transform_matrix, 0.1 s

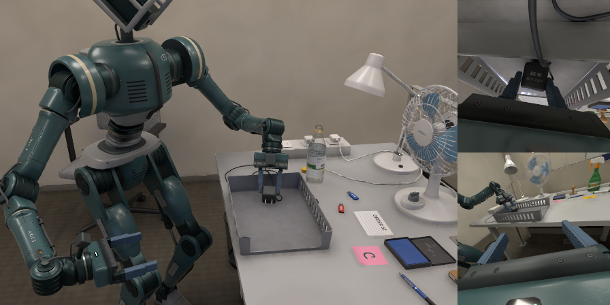R 442 -341 853, 39 92 -7, 92 -39 0, 110. L 471 158 799, 27 -49 -83, 87 49 0, 47. Camera 1067 -798 1443, -57 71 -41, 78 62 -1
right matrix: 0.030 0.919 0.394 0.442 0.062 -0.395 0.917 -0.341 0.998 -0.004 -0.069 0.853; gripper: 0.110
left matrix: -0.402 0.874 0.272 0.471 0.725 0.485 -0.489 0.158 -0.560 0.001 -0.829 0.799; gripper: 0.047

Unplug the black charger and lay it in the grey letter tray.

right matrix: 0.031 0.919 0.394 0.442 0.062 -0.395 0.917 -0.341 0.998 -0.004 -0.070 0.853
left matrix: -0.400 0.874 0.275 0.471 0.731 0.485 -0.479 0.157 -0.553 0.010 -0.833 0.799; gripper: 0.087
